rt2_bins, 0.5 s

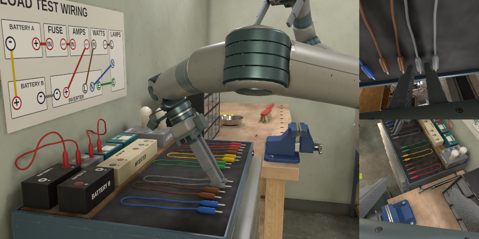R 391 -315 428, 33 55 -76, 86 -51 0, 128. L 498 271 27, -50 1 -86, 0 -100 -1, 21. Base. Camera 362 1097 344, 26 -94 -20, -96 -27 -1

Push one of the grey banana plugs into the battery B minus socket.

0 128 128 128 128 128 128 0 128 128 124 128 128 128 213 128 128 128
